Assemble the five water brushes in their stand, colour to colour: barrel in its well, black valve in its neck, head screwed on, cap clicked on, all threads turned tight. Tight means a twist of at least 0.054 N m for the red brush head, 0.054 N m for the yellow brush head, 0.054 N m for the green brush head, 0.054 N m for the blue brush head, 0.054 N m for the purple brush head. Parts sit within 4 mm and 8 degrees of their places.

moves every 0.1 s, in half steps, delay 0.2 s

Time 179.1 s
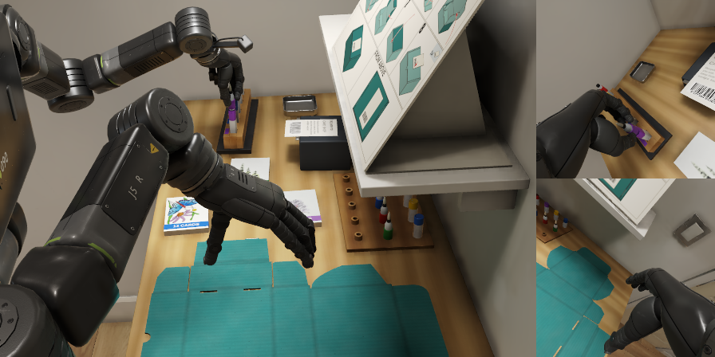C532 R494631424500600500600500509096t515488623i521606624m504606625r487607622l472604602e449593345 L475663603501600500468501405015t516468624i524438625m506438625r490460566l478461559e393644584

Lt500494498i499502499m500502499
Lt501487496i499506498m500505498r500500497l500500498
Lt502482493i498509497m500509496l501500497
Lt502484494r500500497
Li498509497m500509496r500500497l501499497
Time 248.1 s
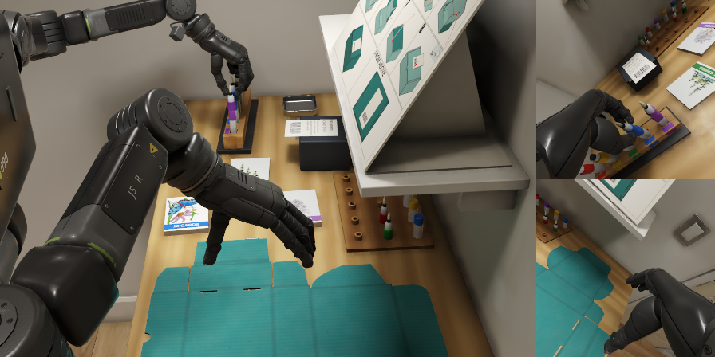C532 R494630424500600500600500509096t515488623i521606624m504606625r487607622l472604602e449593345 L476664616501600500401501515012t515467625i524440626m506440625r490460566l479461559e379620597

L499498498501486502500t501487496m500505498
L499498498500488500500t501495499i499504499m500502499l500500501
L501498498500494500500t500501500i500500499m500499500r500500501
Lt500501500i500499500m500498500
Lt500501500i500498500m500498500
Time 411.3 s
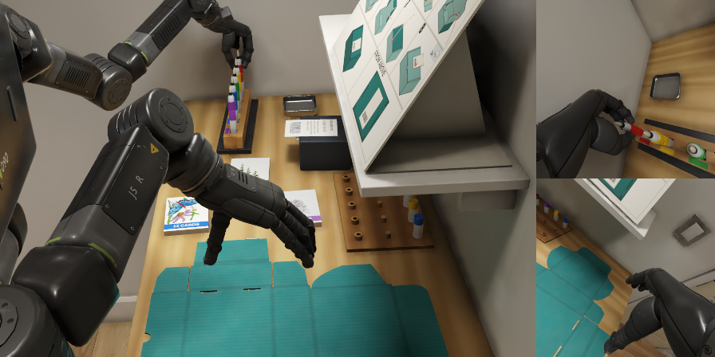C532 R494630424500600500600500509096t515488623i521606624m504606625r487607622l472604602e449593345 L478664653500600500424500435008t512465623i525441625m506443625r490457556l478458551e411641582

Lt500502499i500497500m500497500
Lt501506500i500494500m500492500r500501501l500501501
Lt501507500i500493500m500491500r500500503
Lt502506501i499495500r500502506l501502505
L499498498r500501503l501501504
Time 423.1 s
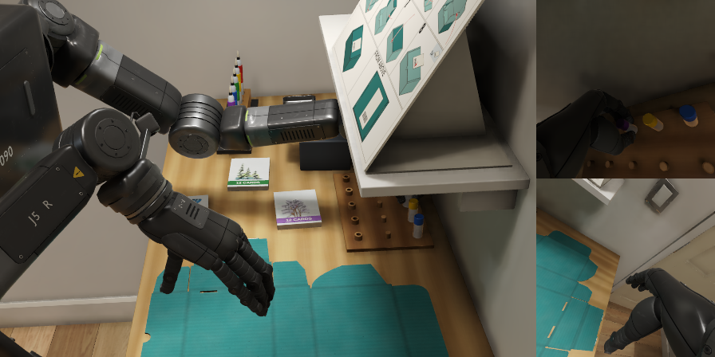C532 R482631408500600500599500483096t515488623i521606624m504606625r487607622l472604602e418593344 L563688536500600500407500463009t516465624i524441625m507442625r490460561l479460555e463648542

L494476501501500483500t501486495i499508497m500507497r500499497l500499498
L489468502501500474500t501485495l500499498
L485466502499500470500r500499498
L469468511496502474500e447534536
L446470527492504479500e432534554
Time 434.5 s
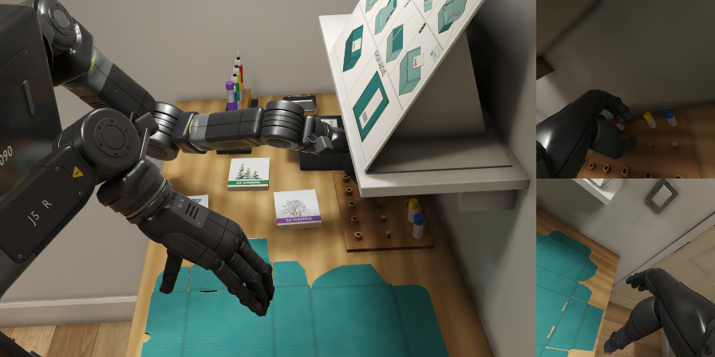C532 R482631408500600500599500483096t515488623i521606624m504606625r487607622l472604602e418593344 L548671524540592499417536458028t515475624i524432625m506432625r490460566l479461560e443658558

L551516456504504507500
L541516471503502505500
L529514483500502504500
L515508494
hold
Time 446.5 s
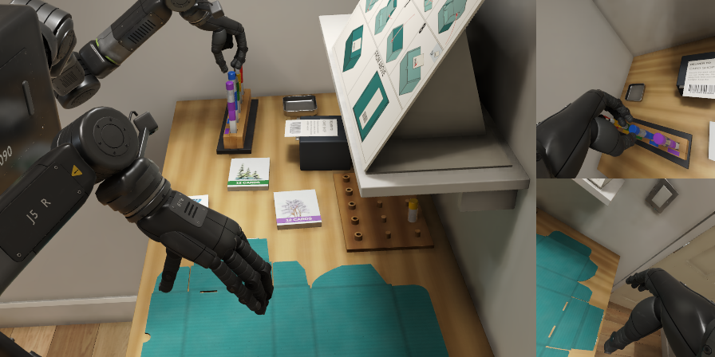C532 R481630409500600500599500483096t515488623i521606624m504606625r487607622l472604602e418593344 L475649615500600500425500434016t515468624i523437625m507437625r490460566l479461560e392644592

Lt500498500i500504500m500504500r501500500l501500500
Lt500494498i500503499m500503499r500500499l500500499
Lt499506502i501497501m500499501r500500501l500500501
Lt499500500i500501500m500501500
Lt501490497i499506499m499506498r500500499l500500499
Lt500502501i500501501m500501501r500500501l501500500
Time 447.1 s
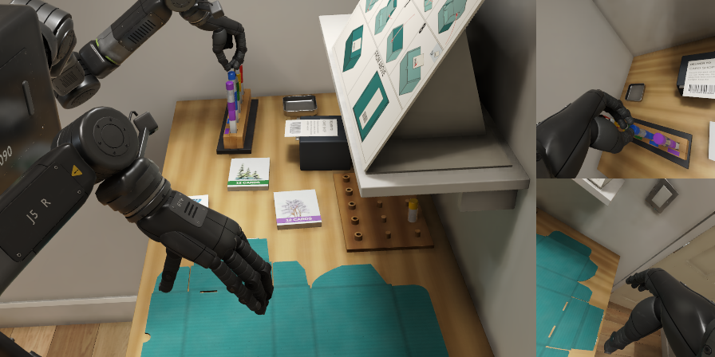C532 R481630409500600500599500483096t515488623i521606624m504606625r487607622l472604602e418593344 L475649615500600500425500434006t515462623i524441625m507441624r490460565l479461559e392644592

Lm500499501
Lt499507502i501498501r500500501l500500501
L501500497t500497499i500502499m500502499r500500499
L501506497t500499500i500502500m500501500r499500500
L501514497t500496499i500502499m500502499
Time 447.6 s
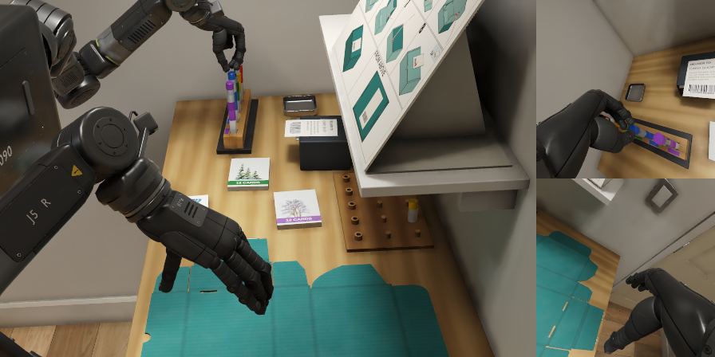C532 R481630409500600500599500483096t515488623i521606624m504606625r487607622l472604602e418593344 L475649615500600500425500434006t515464624i524443626m506442625r490460566l479461559e392644592

L499518498t501491497i499505498m500504498r500499498l500500498
L499522498t502485494i498508497m499507497r500500497l501500497
L498524497t501488495i499506498m500504499
Lt502488495r500500497l501499497
L498520501t502489496r500500497
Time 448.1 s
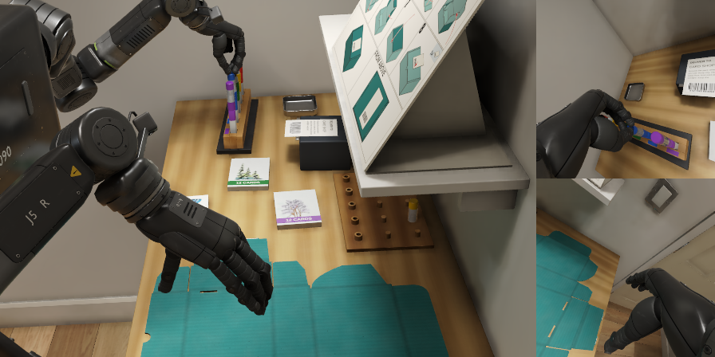C532 R481630408500600500599500483096t515488623i521606624m504606625r487607622l472604602e418593344 L475651615501600500425501434000t515458623i523446624m506449622r490460564l479461557e391645591

Lt502490496i499505498m500501500l501500498
Lt501491497r500500497l500500498
L500518500t501493498i499504499m500499501l500500498
L507500496r500499497l500500498
L520478491497502499500i499503499
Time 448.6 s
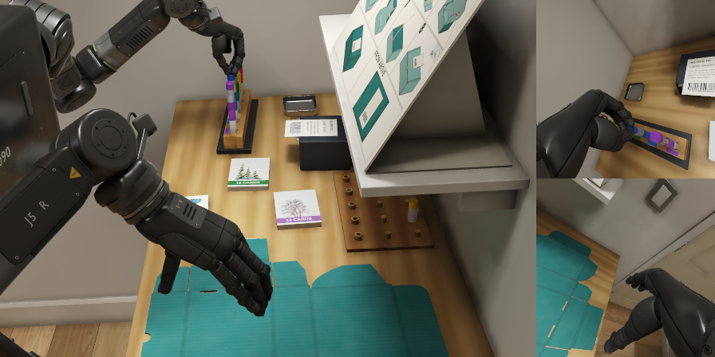C532 R481630408500600500599500483096t515488623i521606624m504606625r487607622l472604602e418593344 L475651615502600501425502433000t515458623i524446624m506449622r490460560l479460554e391645590

L546474475499504491500t501496499i499502499m500499501r500499500e526488512
L570482454500504481500t500503500i500498500m500497501r500501504l500500502e532496507
L584502438500506477500t500508502i500494501m500494502r500501504l500501505
L590516435501506474500i500495501m500495502r500500507
L591526437500506472500t500508502i500494501m500495501r500499504
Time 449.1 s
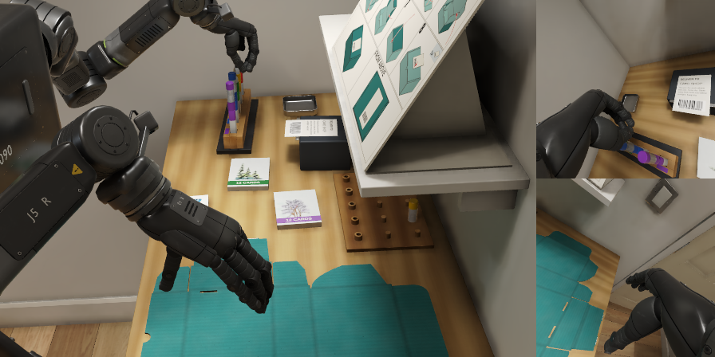C532 R481630409500600500599500483096t515488623i521606624m504606625r487607622l472604602e418593344 L486648608509600500424507435000t515458622i523446624m506446624r490460560l479460554e396644593

L587530439500504472500t500504500i500498500m500498500r500499503l501500502
L587532439501504474500t500505500i500496500m500496500r500500502
L587532439502506476500t500501500i500499500m500499500l500500502
L586534437503508477500t500504500i500496500m500496500
L586534437504508479500t500502500i500498500m500498500
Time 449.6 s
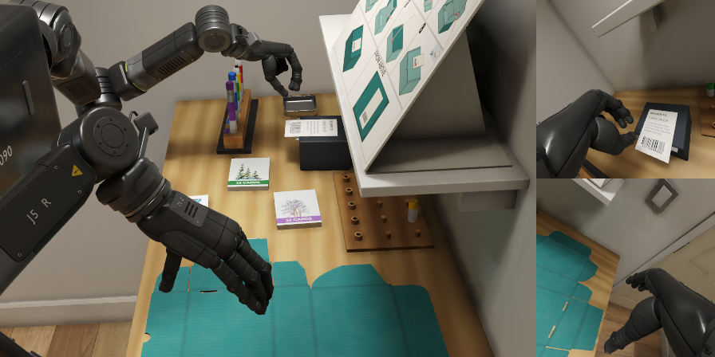C532 R482630409500600500599500483096t515488623i521606624m504606625r487607622l472604602e418593344 L510655592531595499425524439013t515467624i523439625m506439625r490459566l479461559e405650587

L587534439505508481500t500505500i500496500m500496500
L585534440504510484500t500502500i500498500m500498500
L587536439506510490500t500504500i500496500m500496500
L590534440506508494500t500501500i500498500m500498500e570510454
L592532443504504502500t500504500i500497500m500497500
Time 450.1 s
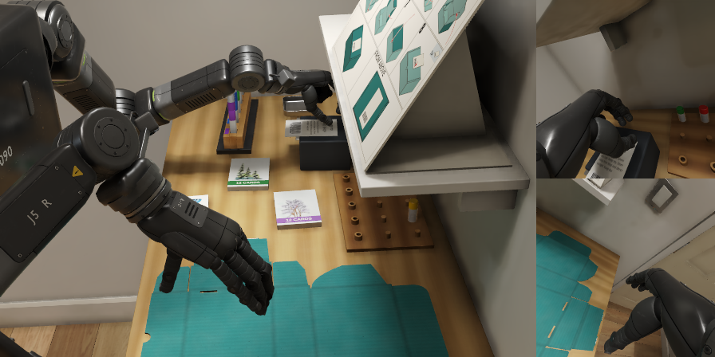C532 R482630408500600500599500483096t515488623i521606624m504606625r487607622l472604602e418593344 L533664576546589499425538446021t515471624i523435625m506435625r490460566l478461560e417658576

L591532446502500511500m500498500
L582530454500498516500t500502500
L568526466500498516500
L554522477499498514500
L541520487499498510500
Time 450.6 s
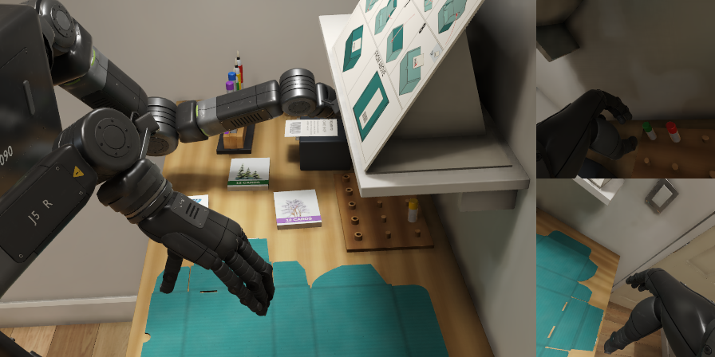C532 R482631408500600500599500483096t515488623i521606624m504606625r487607622l472604602e418593344 L557674562538592500421533449028t515475624i523432625m506431625r490460566l478461560e443657561

L522512494500498504500
hold
hold
hold
hold
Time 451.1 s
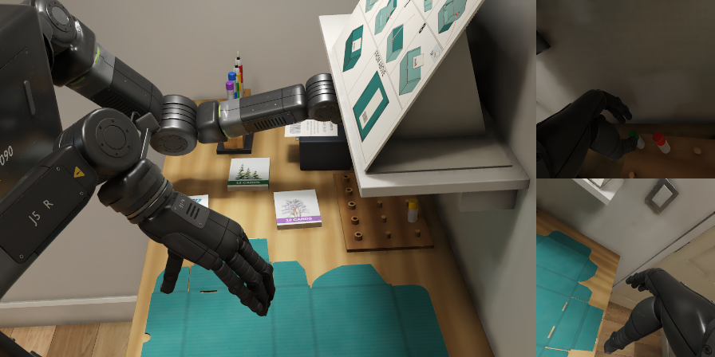C532 R482631408500600500599500483096t515488623i521606624m504606625r487607622l472604602e418593344 L563677560534594501420529448029t515475624i523431625m506431625r490460566l478461560e450654557

L498498501
L498498504
hold
L497498502
hold
hold
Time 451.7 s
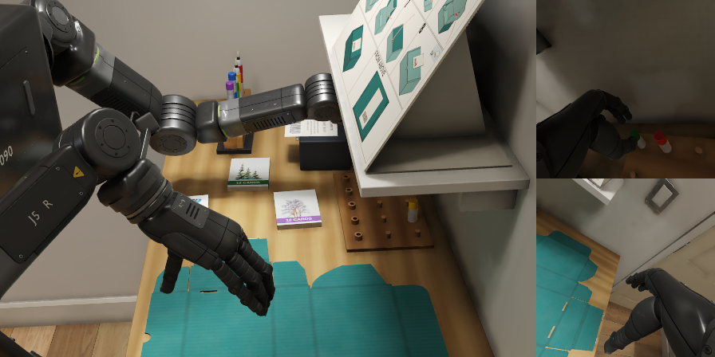C532 R482631408500600500599500483096t515488623i521606624m504606625r487607622l472604602e418593344 L563677561534594501420529448029t515475624i523431625m506431625r490460566l478461560e449654557

L500512500498500513500
L503526501499500526500
L504534500499500533500
L504534500499500533500
L504532500499500533500
L503528501500500528500
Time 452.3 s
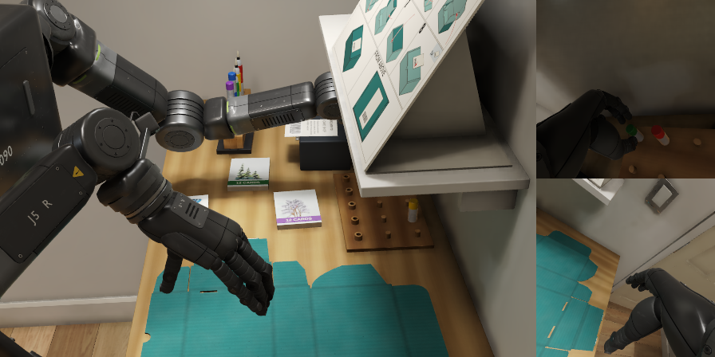C532 R482631408500600500599500483096t515488623i521606624m504606625r487607622l472604602e418593344 L563682561520598500417517447029t515475624i523431625m506431625r490460566l478461560e455651555

L500516500501500518500
hold
hold
Lt500497500i500502500m500503500
Lt500492500i500508500m500509500
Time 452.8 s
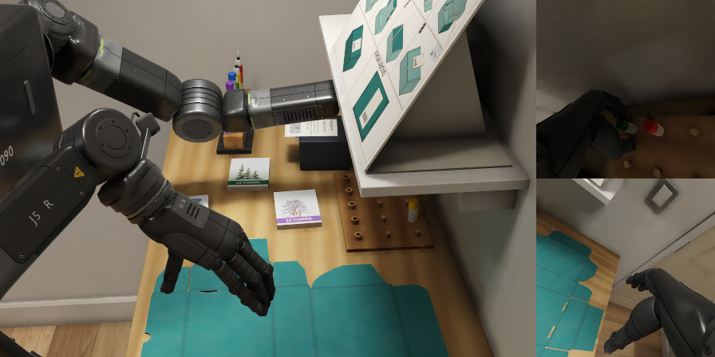C532 R482631408500600500599500483096t515488623i521606624m504606625r487607622l472604602e418593344 L563688561500600500415500447029t515475624i523431625m506431625r490460566l478461560e463644552

Lt501497500i500502500m500501500
Lt501486496i499506498m500506497r500500498l501499498
Lt500498500i500503500m500504500r500500499l501500500
Lt500499501m500504501
Lt500501500i500499500m500499500l500500501
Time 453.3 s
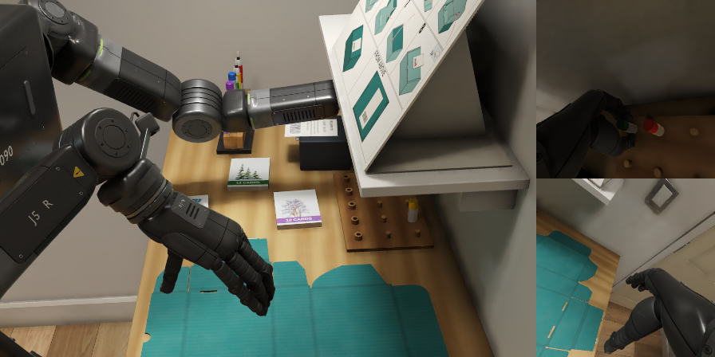C532 R482631408500600500599500483096t515488623i521606624m504606625r487607622l472604602e418593344 L563688561500600500415500447013t515465623i523437624m506438624r490460566l479461559e463644552

Lt502486495i499505498m499505497r500500498l500499498
Lt503475489i498510496m499510494r500500497l500500497
Li499511496l501500497
Lt502477491i498514495m500512495r500500497l501500498
Li498515495r500500497l501499498
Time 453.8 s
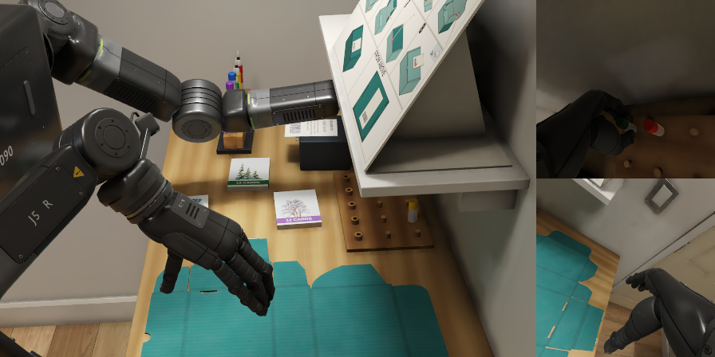C532 R482631408500600500599500483096t515488623i521606624m504606625r487607622l472604602e418593344 L563688561500600500415500447009t516463622i523438625m506440624r490460564l479461558e463644552

Lt502477490i497516494m500514494l500500498
Lt502476489r500500497l500500498
Ll500500498
Lr500499497l500499498
L497490499499500494500l500499498
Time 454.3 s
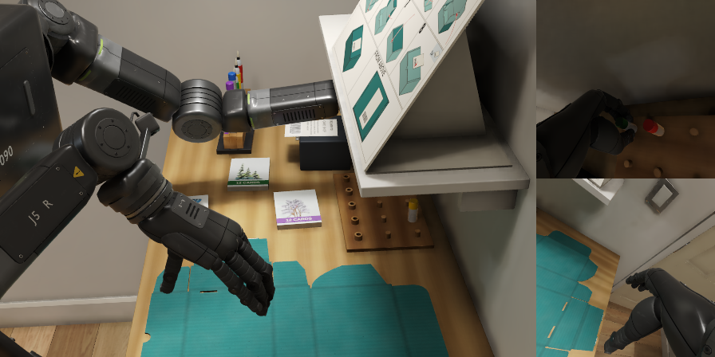C532 R482631408500600500599500483096t515488623i521606624m504606625r487607622l472604602e418593344 L563688561500600500415500447008t516462623i523439625m506441624r491460560l479460554e463644552

L496478500500500484500t501477489i498515494m499513493
L489470502501500474500t501477490r499499499l500499499
L487466501501500469500
L475464505501500469500
L460460512502502471500r500499499e434534541
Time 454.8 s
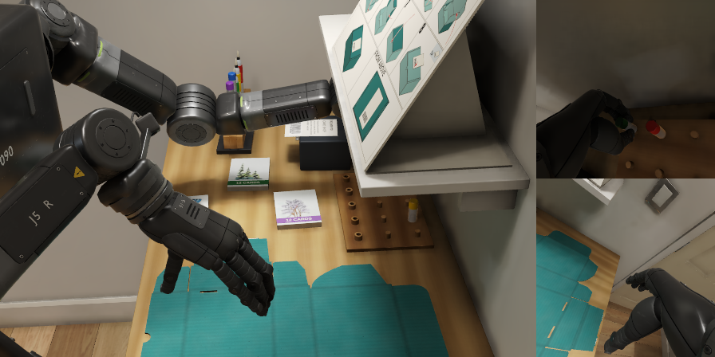C532 R482631408500600500599500483096t515488623i521606624m504606625r487607622l472604602e418593344 L562684561513599500416511447007t516462623i523439625m505441624r490459557l479459551e455650555

L446456523501504469500
L438454532499504468500
L431452541501504469500
L423452550503502473500
L419454555501500483500
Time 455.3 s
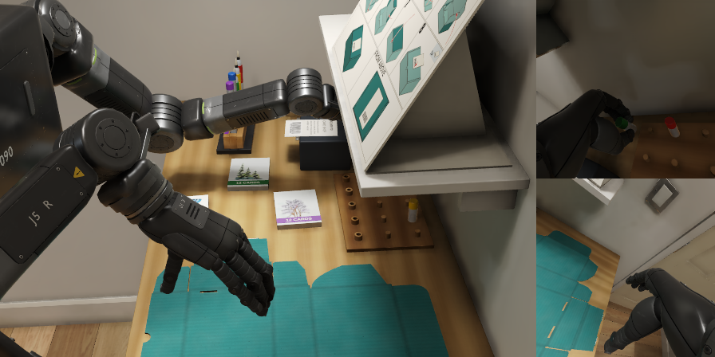C532 R482631408500600500599500483096t515488623i521606624m504606625r487607622l472604602e418593344 L553674565537593500420532449007t516462623i523439624m505441624r490458556l478459551e439657564

L418458558501498495500
L422462560500496504500
L422466565500494512500
L422468565501494518500e449458558
L423468566501494521500
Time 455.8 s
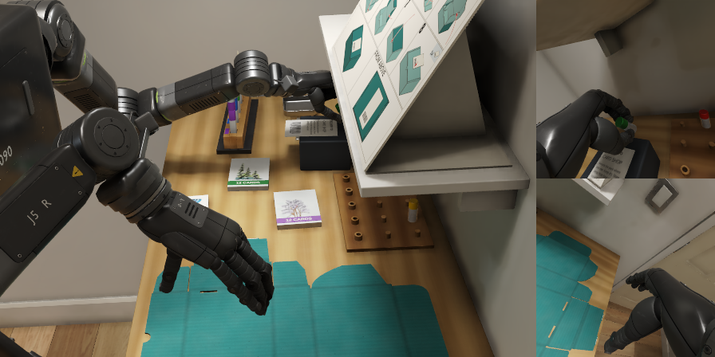C532 R482630408500600500599500483096t515488623i521606624m504606625r487607622l472604602e418593344 L533663579549587502425543449007t515462623i523439624m505441624r490458556l478459551e417657578

L425470565499496522500
L424472568497496523500
L426472567497498523500t500478490r500499500
L425470570497498523500
L425472570498500520500
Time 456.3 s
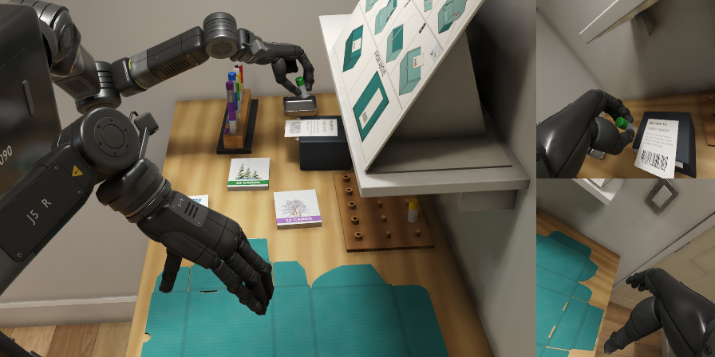C532 R482630409500600500599500483096t515488623i521606624m504606625r487607622l472604602e418593344 L512655597533594503421529446007t515462623i523439624m505441624r490458556l478459551e404647590

L426472572498502520500
L427474569498502520500
L429476565498502520500
L434482558498502520500
L443490550500502519500
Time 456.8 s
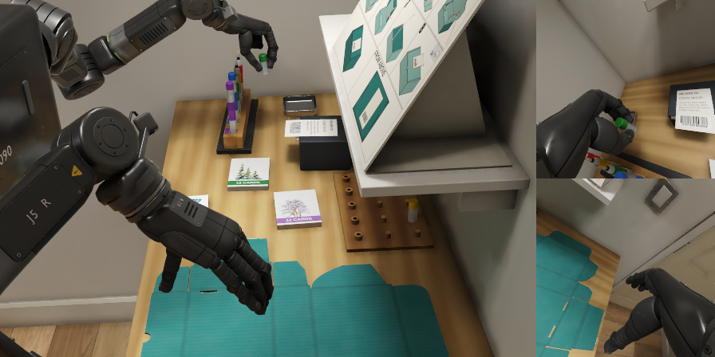C532 R481630409500600500599500483096t515488623i521606624m504606625r487607622l472604602e418593344 L492648615516599500417513446007t514462623i523439624m505441624r490457556l478459551e394640595

L455500538500502516500
L469510526503502512500
L482512513502500508500
L493508504
hold
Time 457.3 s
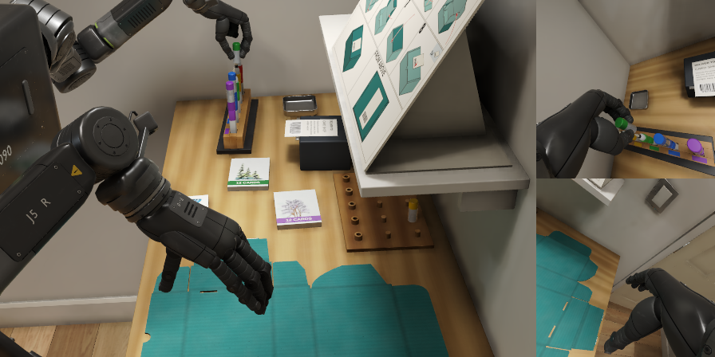C532 R481630409500600500599500483096t515488623i521606624m504606625r487607622l472604602e418593344 L477647627502600499415501448007t514462623i523439624m505441624r490457556l478459551e390636597

hold
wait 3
L504498495
hold
hold
hold
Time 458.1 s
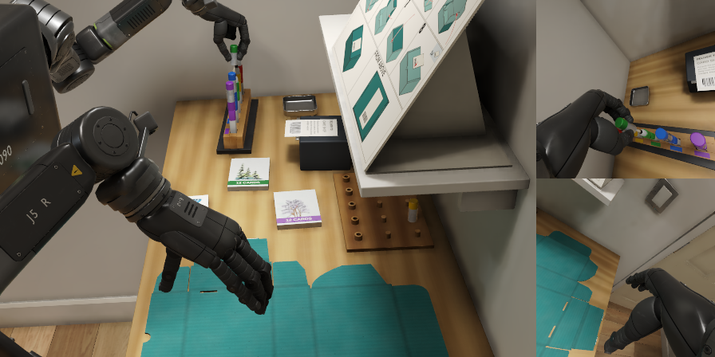C532 R481630409500600500599500483096t515488623i521606624m504606625r487607622l472604602e418593344 L477649628500600500415500447007t514462623i523439624m505441624r490457556l478459551e390636597

L500508496
L500520496
L500532496e486508492
L501534497
L501528497
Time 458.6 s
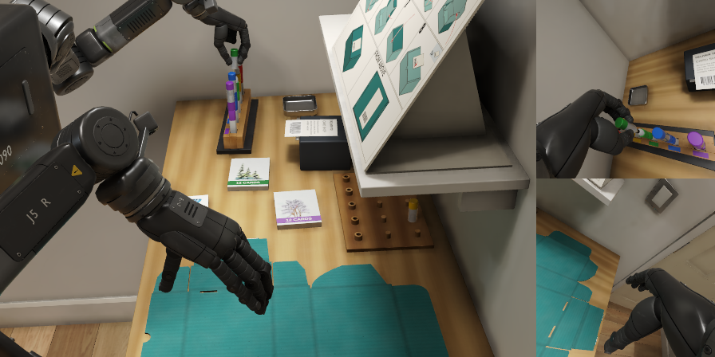C532 R481630409500600500599500483096t515488623i521606624m504606625r487607622l472604602e418593344 L476653627500600500415500447007t514462623i523439624m505441624r490457556l478459551e388638596

L501520497
L501516497t502478490i497515494
L502514499t502483493i498512496m501510495
L502508499t500494498i500504499m500504499
Lt499500500i501500500m500499500
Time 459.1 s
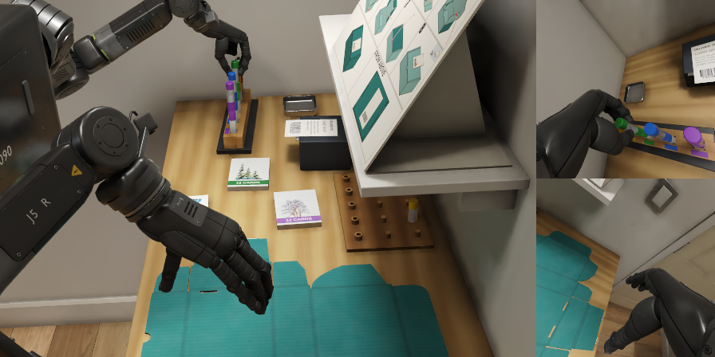C532 R481630409500600500599500483096t515488623i521606624m504606625r487607622l472604602e418593344 L476658627500600500415500447007t514463623i523439624m505441624r490457556l478459551e387639594

Lt500501500i500498500m499498500
Lt500501500i500498500m500498500
Lt500501500i500497500m500498500
Lt500503500i500496500m500497500
Lm500497500
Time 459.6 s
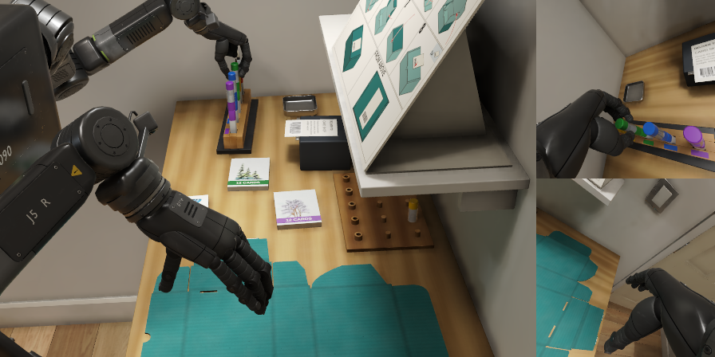C532 R481630409500600500599500483096t515488623i521606624m504606625r487607622l472604602e418593344 L476659628500600500415500447013t514466623i524437625m505438625r490457556l478459551e386640594

Lt500504500i500499500r500501502l500501501
Lt501504501m501498501r500503504l501503503
Lt501504501i500500501r500502506l500502505
Lt501503501r500501505
Lm501499500r500500504l500500502
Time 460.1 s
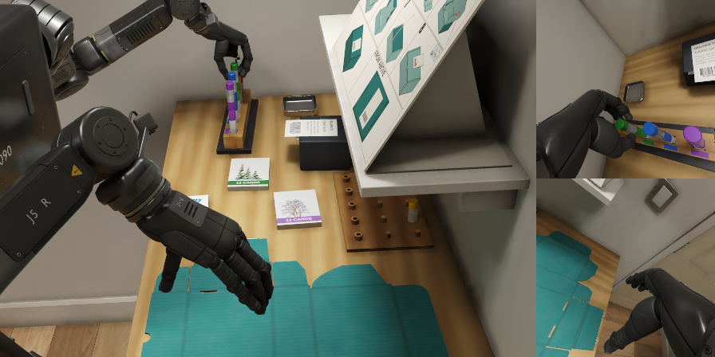C532 R481630409500600500599500483096t515488623i521606624m504606625r487607622l472604602e418593344 L476659628500600500415500447021t515471624i524434625m506434625r490459560l479461554e386640594

Lr500500504l501500502
Lt500501500r500500502
Lr500500502l500500502
L501490497l500500502
L501474497
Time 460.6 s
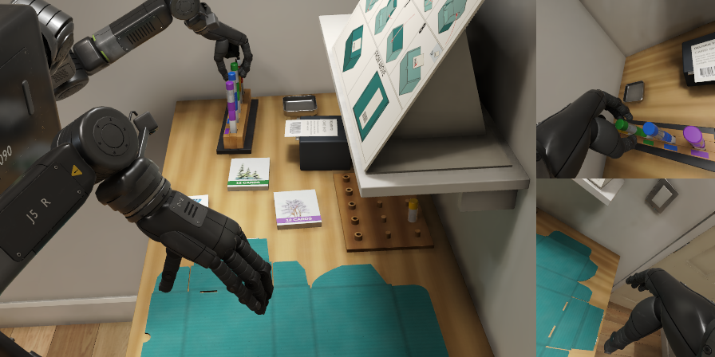C532 R481630409500600500599500483096t515488623i521606624m504606625r487607622l472604602e418593344 L476659628500600500415500447024t515473624i524434626m507434625r490459565l479461558e386640594

L501460497t500499500m500501500
L502456499
L503462498i500501500
L502468499t501493499i499505499m500503499r500500499l500500499
L501480497t500498500i500502500m500502500r499500500l500500501
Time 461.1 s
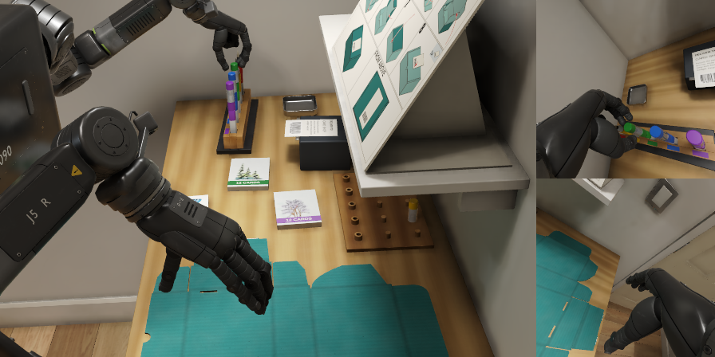C532 R481630409500600500599500483096t515488623i521606624m504606625r487607622l472604602e418593344 L476651627500600500415500447023t515472624i524434626m507434625r490460566l479461559e388637596

L501490497t500495499i500503499m500503499l501500500
Lt500502500i500499500m500500501r500500501l500500501
Li500499500
hold
Lt500492498i500504499m499504498r500500499l501500499
Lt500500501i500501500m500503499r500500499l501500500
Lt500496500i500502500m500503499
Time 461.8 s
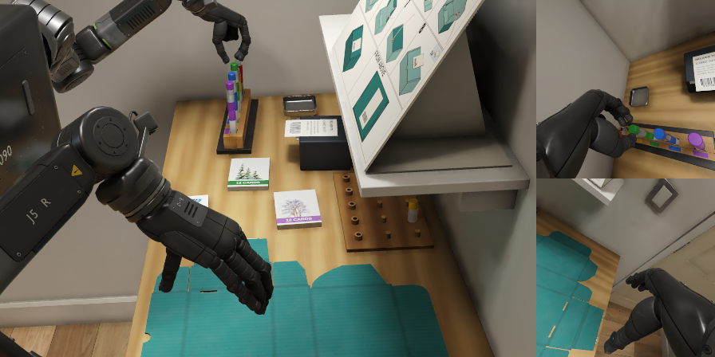C532 R481630409500600500599500483096t515488623i521606624m504606625r487607622l472604602e418593344 L476649627500600500415500447019t515470624i523436625m507436626r490460566l478461560e389636597

Lt501486495i499507498m500508497r500500498l500499498
Lt500499500i500499500m500500501r500500501l500499500
Lt501494498i500503499m500503499r500500499l500500499
Lt499508503i501497501m500498502r500500501l500501501
Lt499503502i500501501m500500501
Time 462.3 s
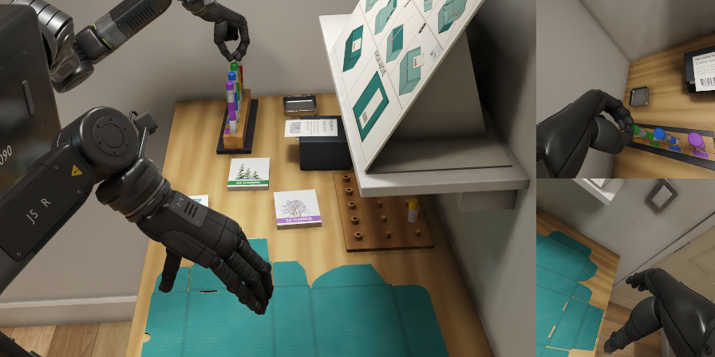C532 R481630409500600500599500483096t515488623i521606624m504606625r487607622l472604602e418593344 L476649627500600500415500447001t516459621i523442624m506444623r490460565l479460558e389636597

Lt500502501i500499501m500500501l500500501
Lt502485495i499507498m499507497r500500498l500499499
Lt500500501i501500500m500501500r500500501l501500500
Lt500495498i500503499m500502499r500500499l500500499
L502500499t499507503i500498502m501498502r500500501l500500501
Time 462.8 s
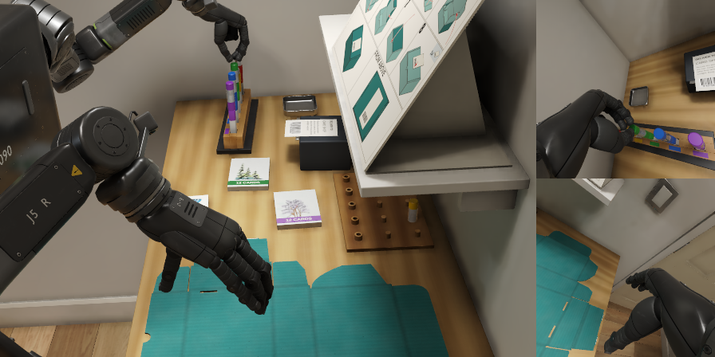C532 R481630409500600500599500483096t515488623i521606624m504606625r487607622l472604602e418593344 L476649627500600500415500447000t516457622i523444624m506446623r490460565l478461559e389636597

L501506497t499500500i500499500m500500501
L499514498t501489496i499505498m500505498r500500499l500500499
L499518498t500501500i500501500m500501500r500500501l501500500
L497520499t501495498i499504499m500503499r500500499l501500499
L496522498t501500500i500502500m500500501r500500498l500500498
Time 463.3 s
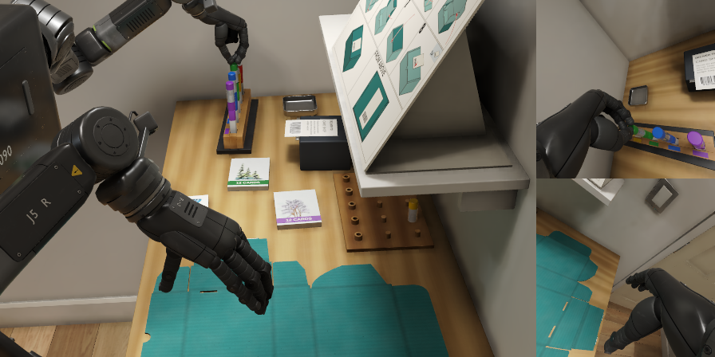C532 R481630409500600500599500483096t515488623i521606624m504606625r487607622l472604602e418593344 L476651628500600500415500447000t515457622i523444624m506447624r490460565l478461559e389637596

L499522498t501497499m500499501r500500497l500500498
Lt501495499r500500497l500500498
Lt501494498i500501500m500499501r500500497l500499498
Lt501492498l501499498
Lt501492497r500499497l501499498
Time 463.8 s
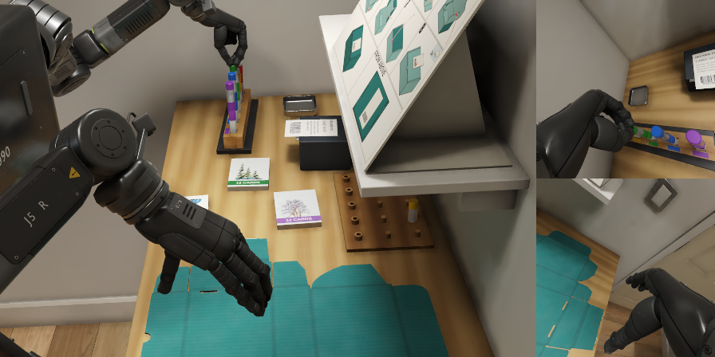C532 R481630408500600500599500483096t515488623i521606624m504606625r487607622l472604602e418593344 L476651627501600501415501447000t515459623i523446624m506449622r490460562l479461556e388638595

L501526502t501490496i499502499m500501500l500499498
L503534505t501492497m500500501r500499497l500500498
Lt501493498i500501500l500500498
L499534503t502492497i499503499m500501500r499499498l500499498
Lt502491497i499504499
Lr499499499l500499499
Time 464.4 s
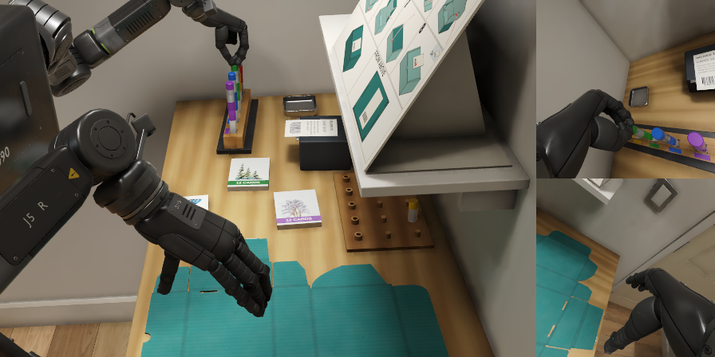C532 R481630408501600500599500483096t515488623i521606624m504606625r487607622l472604602e418593344 L477651628502600501415502447000t515458622i523445624m506449622r490459558l479459553e388638595

Lr500499499
Lt502491497m500502500
L497520502
L497500499
L507484491
L520468479500502500500t501492497i499504499m500501500
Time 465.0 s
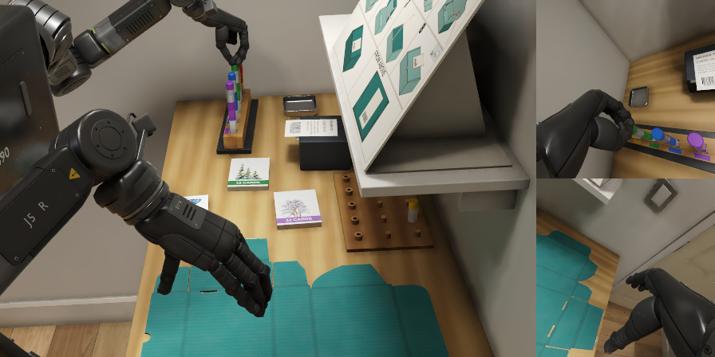C532 R481631408500600500599500483096t515488623i521606624m504606625r487607622l472604602e418593344 L476651628501600501415501447000t515457622i523445624m506449622r490457556l478458551e389638596

L539468456503502498500t501495498i500503499m500501500r500500501l500500501e521480516
L557486431504502495500t500501500i500501499m500497501r500500503l501502504e527484514
L568504418502502492500t500507502i501496501m500494502r500502508l501502506e528494509
L569516417500500488500t499508502m500495502r500501505l501502506
L569522417500498484500t500508502i500495501m500495501l500501504
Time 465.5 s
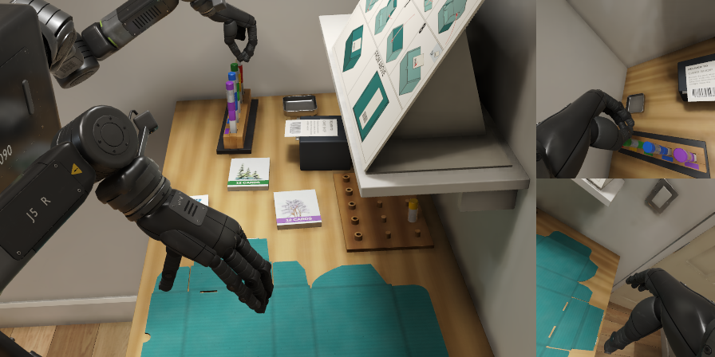C532 R481630408500600500599500483096t515488623i521606624m504606625r487607622l472604602e418593344 L485647618502600502415503448000t515457622i523446624m506447624r490458558l478459554e395634599

L567524416498498480500t500504501i500498500m500498500r500500502
L564524416495496480500t500504500i500497500m500497500l500500502
L563526414495496480500t500501500i500499500m500499500r500500502
L561526415497496479500t500503500i500497500m500497500r500500502
L561526415497498479500i500499500m500499500r500501501
